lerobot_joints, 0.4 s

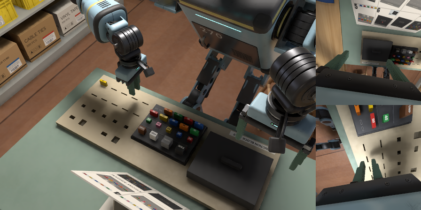R joints 135 38 -100 116 97 -83 -20, 456 -144 81, 0 0 -100, 99 11 0, 20. L joints 154 47 -97 80 108 -108 35, 555 332 285, 0 0 -100, 0 -100 0, 110. Torso joints 297. Camera 941 368 819, -49 -42 -76, -61 79 -3
{"right_j1.pos": 135.3, "right_j2.pos": 38.4, "right_j3.pos": -100.1, "right_j4.pos": 116.4, "right_j5.pos": 96.6, "right_j6.pos": -83.1, "right_j7.pos": -19.7, "right_grip.pos": 18, "left_j1.pos": 153.6, "left_j2.pos": 47.0, "left_j3.pos": -97.1, "left_j4.pos": 80.2, "left_j5.pos": 107.9, "left_j6.pos": -107.5, "left_j7.pos": 34.8, "left_grip.pos": 100, "t1.pos": 297.3}

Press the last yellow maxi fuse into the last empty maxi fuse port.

{"right_j1.pos": 136.9, "right_j2.pos": 54.9, "right_j3.pos": -102.3, "right_j4.pos": 117.9, "right_j5.pos": 95.7, "right_j6.pos": -85.1, "right_j7.pos": -34.7, "right_grip.pos": 18, "left_j1.pos": 153.7, "left_j2.pos": 46.9, "left_j3.pos": -97.1, "left_j4.pos": 80.1, "left_j5.pos": 108.0, "left_j6.pos": -107.7, "left_j7.pos": 34.8, "left_grip.pos": 100, "t1.pos": 296.3}
